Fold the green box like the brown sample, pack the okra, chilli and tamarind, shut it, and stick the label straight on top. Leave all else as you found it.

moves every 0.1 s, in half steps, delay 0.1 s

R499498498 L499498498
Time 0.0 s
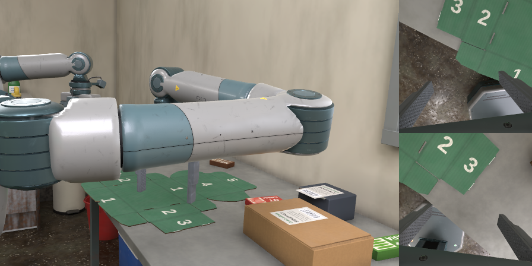C510 R484580475500600500589500454128e544522417 L408573563500600500589500454128e326516543

R499496498 L499494498
R499488498e499490503 L499486498e504490499
R499474498e499478503 L499474498e503478501
R499460498e499464503 L499462498e503466501
R499450498e499456503 L498450497e503456501
R499442498e499450503 L498442497e504450499
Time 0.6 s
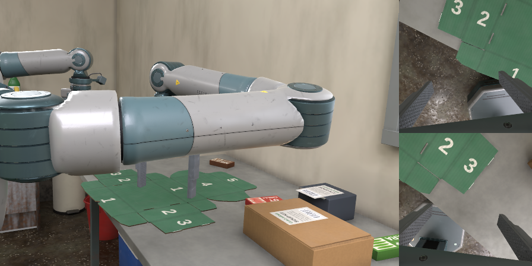C510 R484575475500600500589500454128e544516417 L408568563500600500589500454128e326510543

R499440498e499450503 L499440498e506450501
R499444498e499452503 L499446498e506452501
R499446498e499450503 L499446498e506450501
R499448498e499450503 L499446498e506450501
R499444498e499448503 L499442498e504448499
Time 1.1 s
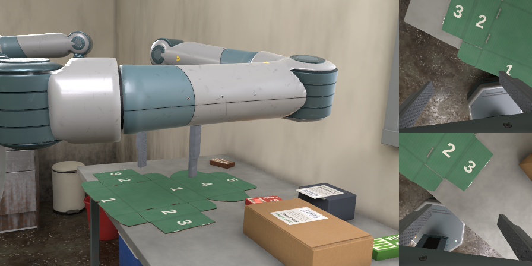C510 R484562475500600500589500454128e544504417 L408556563500600500589500454128e326498543

R498452497e499454503 L499450498e504454499
R499454498e499458503 L499456498e506458501
R499454498e499456503 L499456498e506458501
R499450498e499454503 L499450498e506454501
R498450497e499452503 L499448498e506452501
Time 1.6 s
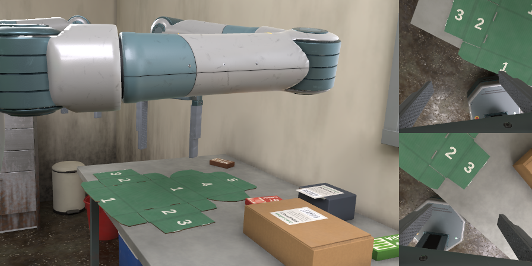C510 R484551475500600500589500454128e544493417 L408545563500600500589500454128e326487543

R498448497e499452503 L499446498e506452501
R499444498e499448503 L499446498e504450499
R499452498e499456503 L499452498e504456499
R499458498e499462503 L499458498e504462499
R499464498e499466503 L498462497e506466501
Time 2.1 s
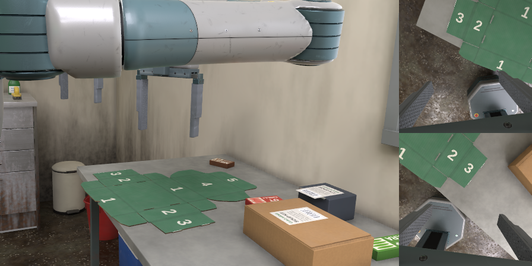C510 R484539475500600500589500454128e544482417 L408533563500600500589500454128e326476543

R499458498e499462503 L498458497e504462502
R499460498e499460503 L498460497e504460502
R499466498e499464503 L499466498e504464502
R498480497 L499480498e506476501
Le506494501
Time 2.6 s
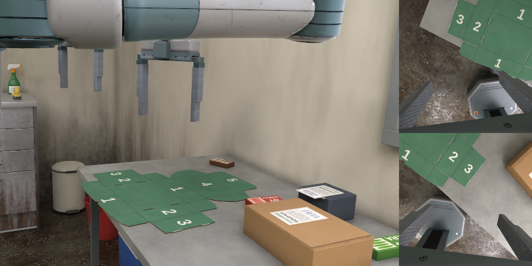C510 R484531475500600500589500454128e544474417 L408525563500600500589500454128e326467544

hold
hold
hold
hold
B501502498
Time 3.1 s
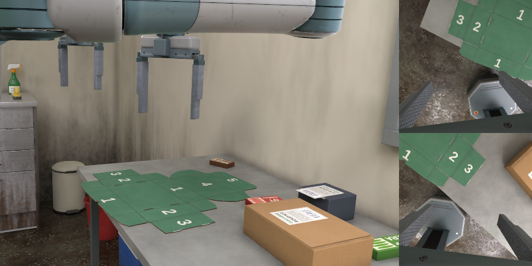C510 R484531475500600500589500454128e544474417 L409525563500600500589500454128e326467544

B505508492
R498498501 B512517484
B518526475
B523533467
B528540461
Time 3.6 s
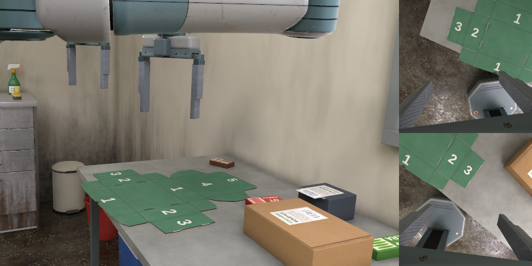C510 R484531479500600500585500447128e539474416 L415525572500600500585500448128e331468559

B532545456
B535549451
B538552447
B539554446
B539553446
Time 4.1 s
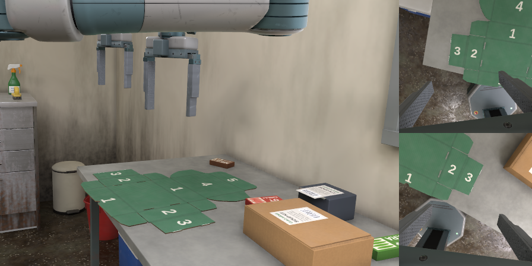C510 R484531489500600500574500432128e527474417 L434525593500600500574500432128e350467596

B538552448
B536550450
B533545454
B529540460
B524534466
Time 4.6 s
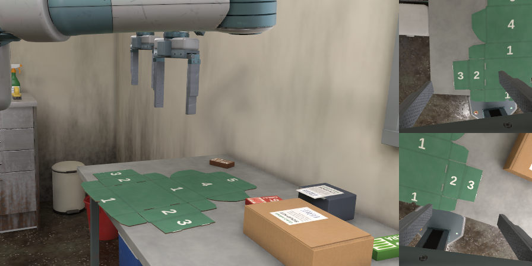C510 R487531499500600500560500420128e516474419 L457525611500600500560500420128e374467628

B518527473
B512518482
B506509491
hold
hold
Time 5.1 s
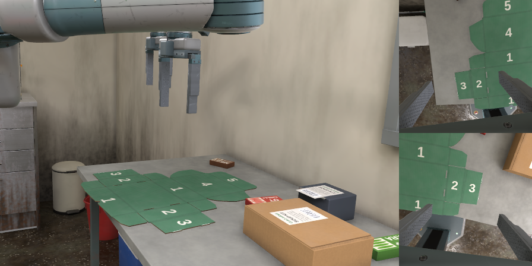C510 R488531501500600500555500417128e512474420 L464525615500600500555500417128e383467637

hold
hold
hold
hold
hold
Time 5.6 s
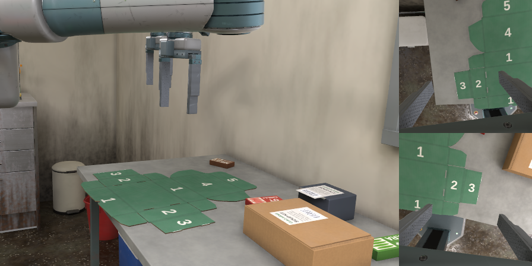C510 R488531501500600500555500417128e512474420 L465525614500600500555500417128e383467637

hold
hold
hold
hold
R489514517498528501500 L479518480500514500495
R480532535497558502500 L459538457500532500487
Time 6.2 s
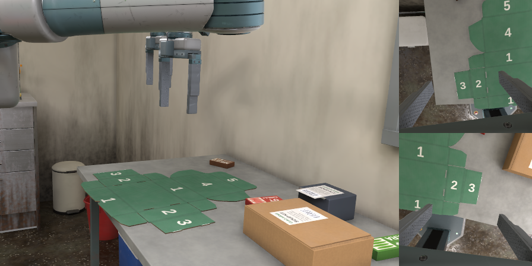C510 R488531501500600500554500416128e512474421 L464525614500600500555500416128e382468637

R469550554495588503500 L439560437500548500500
R465558567493604504500 L427572426500558500492
R462564573492614506500e507528589 L421580418500562500500
R462566573491618504500 L419580415498564501492
R461566572489618502500 L419580415498564501500e484540508
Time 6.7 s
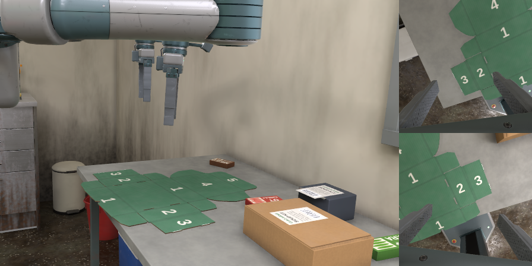C510 R481544515495600496483495402128e514480440 L450540599501600501517501401099e376477641

R461566572488618501500 L419580415498564501492
R463564571486618500500 L420580414498564501500
R462564573484618498500 L420580414498564501492
R462566573484618498500 L423582414498564501500
R463566571483618497500e477540585 L430582410500562500494
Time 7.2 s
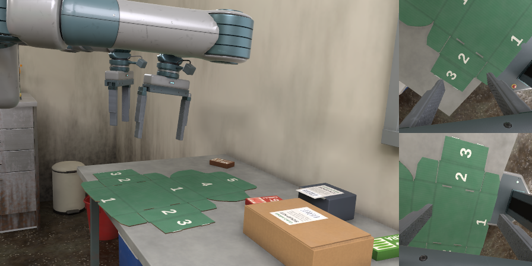C510 R473559532489599491411486457128e511490461 L432559579500600501466501406083e375488641

R463566571481618496500 L450580401502558499500
R463564571479618494500 L473576391502552496496
R463568571478616493500 L497574384504546495500
R465574569478614493500 L516574383506540494497
R469596562479600494500 L521586395506532494500e596574421
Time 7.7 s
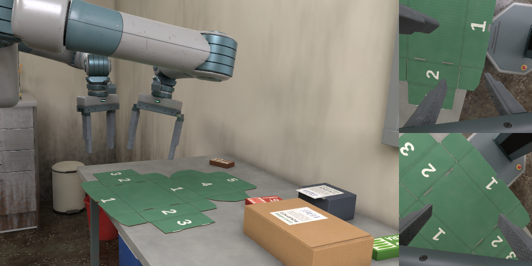C510 R464575549483598488413491549128e504500479 L425578556503600502430504429070e393504630

R474616551482582495500 L520596415504524495500
R484614530489552495500 L512596446502516496500
R492598513 L504582473
R497572502 L498550494
R499554498 L498520497
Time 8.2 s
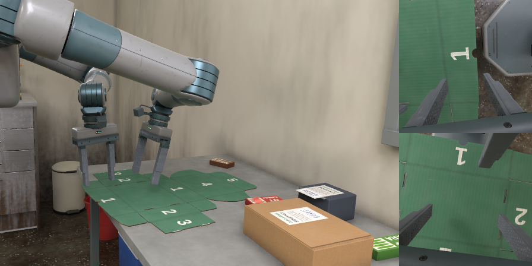C510 R460599557479597486446500584128e496514487 L428598542506600505420507440070e402518619

R499538498502500499500
R501526497
R499514498
hold
hold
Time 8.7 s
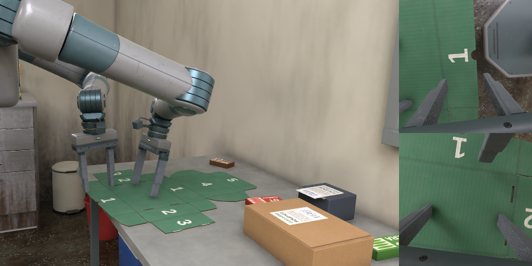C510 R460605557480597487446500584128e495517487 L428599541507600504420508440070e401519619

hold
R501516497 L501520502
R501520497 L502538503
R501522497 L502542503
L505528504
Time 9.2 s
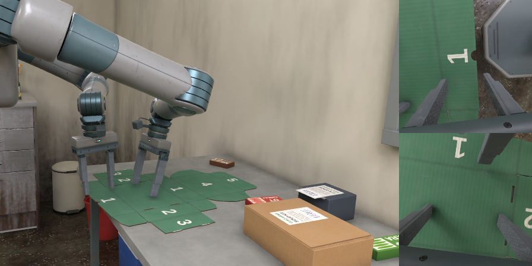C510 R460605557480597487446500584128e495517487 L428604542506600504420508440070e400522618

L508514504
L513504508
L517502511
L519502514
L519502514
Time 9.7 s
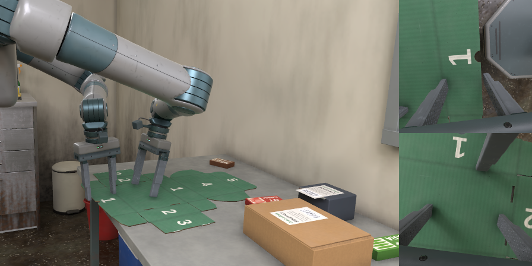C510 R460605557480597487446500584128e495517488 L430606543507600505420508440070e399522619

L523500516499500498500
L522494514494500494500
R496522493 L517488511488500489500
L514480510479502483500
L512474507475506481500e434478552
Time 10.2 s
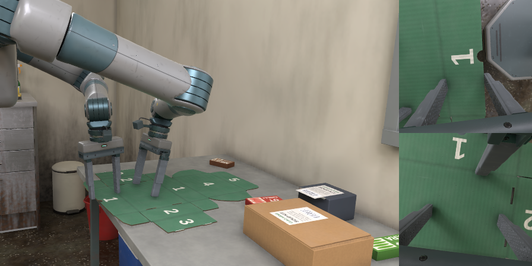C510 R461605558481597488446500584128e495517488 L432605545509600499420506441071e394520623

L515470504480516485500e454468543
L518466502488524493500
L519462504500520500500
L521460510507510503500
L524460515512502504500
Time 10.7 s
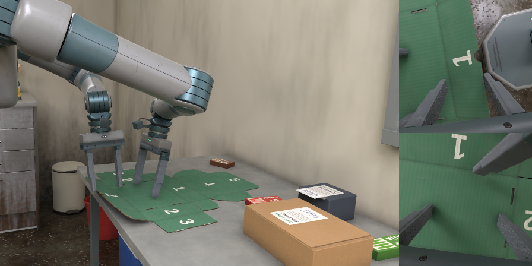C510 R461605558481597488446500584128e495517487 L434599545513598485413504451071e391513628

L527460518518496505500
L529462519521494503500
L531466520522494500500
L531474520525492491500
L532480522528490484491
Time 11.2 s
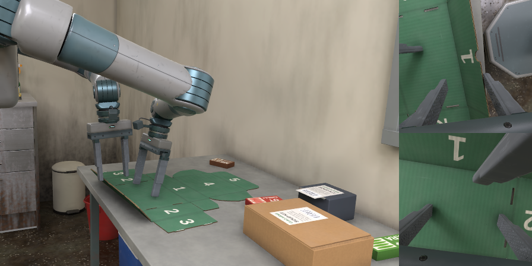C510 R461605558481597488446500584128e495517488 L439591549510600499414508449071e401506624

L533484521527490475500
L536484522525494469492
L533490521522498468500
L533498521520500469491
L532508519517500474500
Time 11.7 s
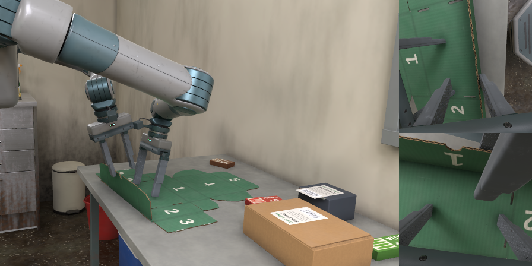C510 R461605558481597488446500584128e495517488 L446588553528594518421533449047e406507620

L528516517513500477496
L524522515512500482500
L521522513510500486500
L513516508
L505508504502500496500e502500499
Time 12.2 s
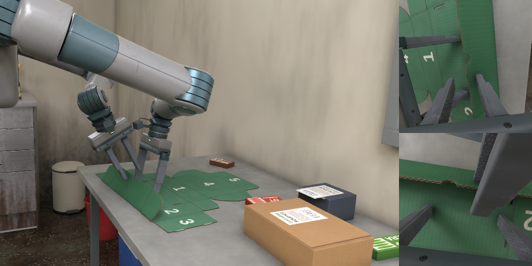C510 R461605558481597488446500584128e495517487 L452592557541587527427549453042e406512618

hold
hold
hold
L484488491494500509506
L468474481489500519512
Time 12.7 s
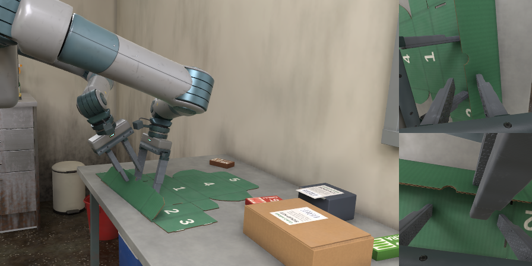C510 R461605558481597488446500584128e495517487 L452592557542587527427549453044e407511618

L457474476481500529500
R493516493 L459480475479500533508
R502492496499498503500 L464474476479492526500
R519464499499494503494 L471460474482480517514
R555438499504480502500 L483454471484460506500
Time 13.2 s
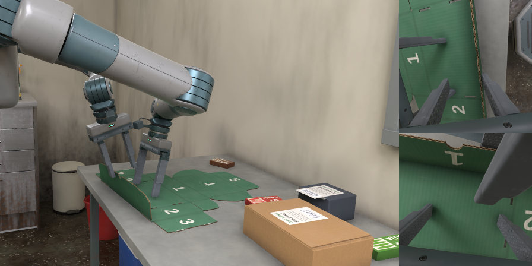C510 R462605558481597487445500584128e496516487 L444587552522596514421526445076e405505621

R590424498510464501491 L495458467484444498512e511504488
R616436487513450501500 L510472469486432493500
R628450486514444500492 L525486476488430489510
R633460483514440500500 L534498482490428485500
R633464486515438497496 L538506484489430481510
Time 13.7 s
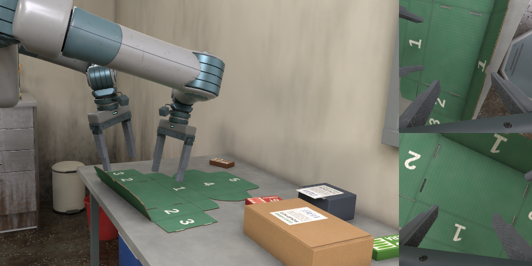C510 R485591557484598489421493561105e503505481 L445580546520597512455520413099e408510617

R634472492515438497500 L538512484490430478500
R634482499516438494500 L536520485490430478509
R635496511516438494500 L535532484490430478500
R632510520514438493503 L533544485487432477507e492568467
R620528525513442494500 L529558486487438477500
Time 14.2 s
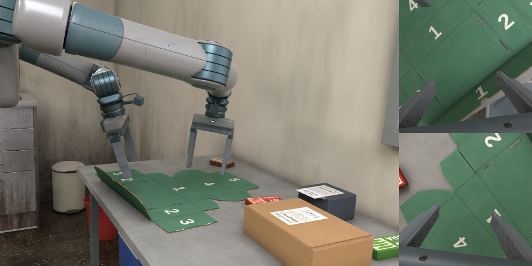C510 R516587557489599495402490516101e503501480 L454585542527595518513515402125e409524609

R608544524510448493500 L523568487487444477503
R574558518507464493500 L516568487488452479500
R540566509504480495500 L511560488491462482500
R514552503502492496500 L508550490494476487500
R500530500 L504544495e488526489
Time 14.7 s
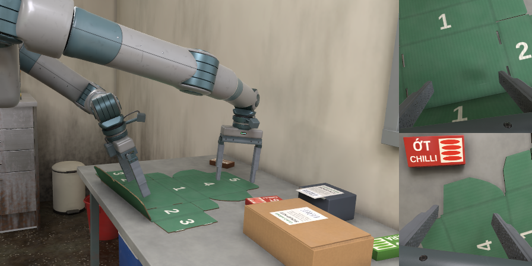C510 R535598561493600498401493485104e495508493 L459600540533592521551501414128e403540602

L499538498e492512496
L500528500
L497518499500500500500
hold
hold
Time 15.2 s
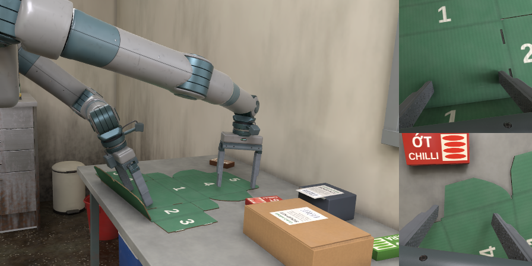C510 R535600561494600498401494484104e494509494 L460604539535591522554500416128e402541602

hold
hold
hold
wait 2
R498496497
hold
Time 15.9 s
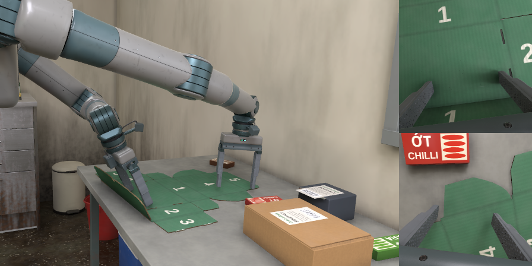C510 R535601561494600498401494484104e495509494 L460604539535591522554500416128e403541602

hold
hold
R500514493
R501530490
R501534490
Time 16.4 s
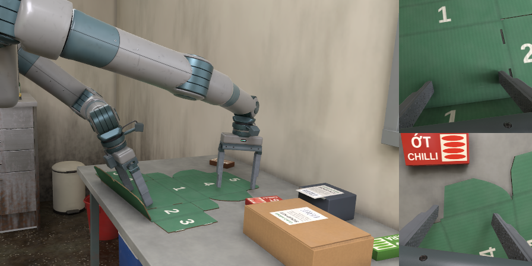C510 R535603560494600498401494484104e494510494 L460604539535591522554500416128e403541602

R498524494
R492510496
R485506496
R479506494
R477506494
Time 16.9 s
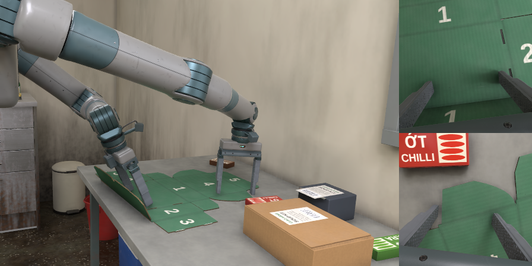C510 R535606560496600499401496485105e495512491 L460604539535591522554500416128e402541602

R476504492
R476504492
R478498493494500506500
R479490494489500505500
R481482496477498501500
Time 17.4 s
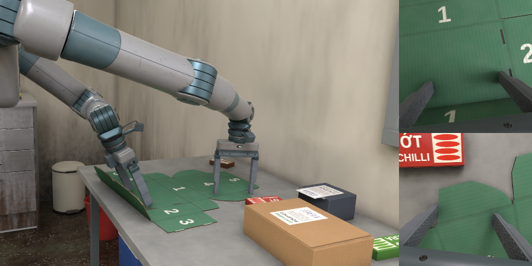C510 R533605559497600497401496484106e496511490 L459604539535591522554500416127e403541602

R483472497467496498500
R483466492467486498500
R483460485473476499500
R481456479487470502500
R479454476499472503500
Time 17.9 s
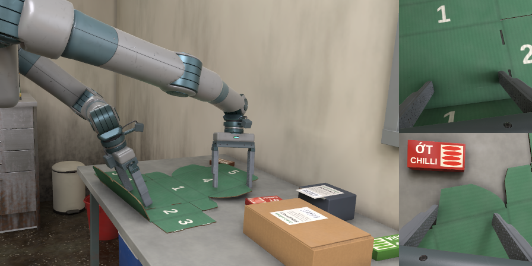C510 R532598557503597477404496473106e490507502 L459604539534591522554500416127e403542601

R473452475507476507500 L502518503
R465446473508484509500
R454442471509488511500
R446442466511490509493
R442448464512492511500
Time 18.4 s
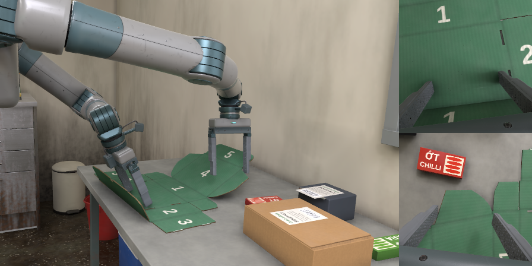C510 R527585552505599486408499460101e504497481 L459604539534591522554500416127e403542601

R444454463512492511473
R452464465512494511500
R459480467514492510471
R471490471512490507500
R472502473508488504473 L501518504
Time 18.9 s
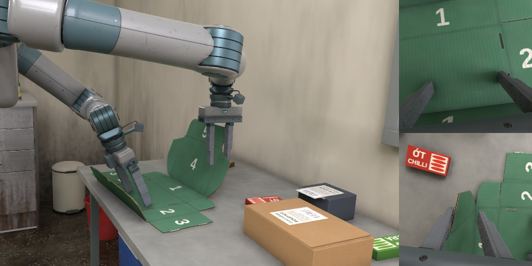C510 R518577545500600498411500454047e510494463 L459604539534591522554500416127e402542602

R476510478504486502500
R479516483501486502492
R489514491500488500500
R503508501
R508502504
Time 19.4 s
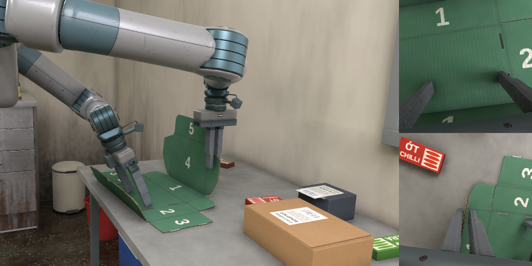C510 R515579541500600500416500446013e511495458 L459604539534591522554500416127e403542602

hold
hold
R500500500500500500488
hold
R504498502
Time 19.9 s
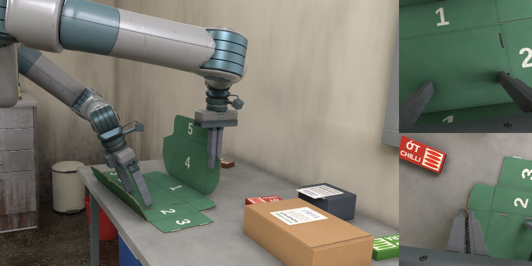C510 R515580542498600499416498446003e511496459 L460604539535591522554500416127e403541602

hold
hold
hold
R504486502
R503474501
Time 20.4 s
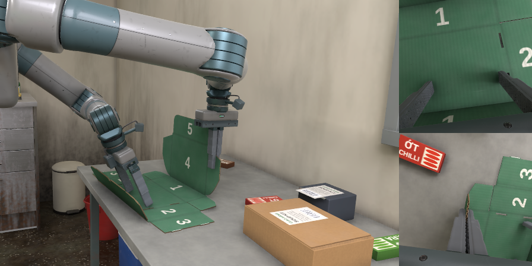C510 R515579542498600499416497446002e511496459 L460604539535591522554500416127e403542601

R499460498e506472487
R494452494
R486444490
R476442482
R463442477
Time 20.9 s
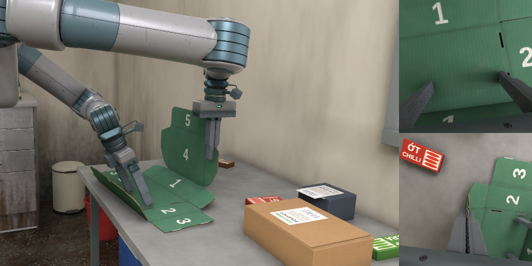C510 R512570540499600500416499446002e512489456 L460604539535591522554500416127e403541602

R452448467
R440458461
R432468456
R428486454
R428504454498498504500
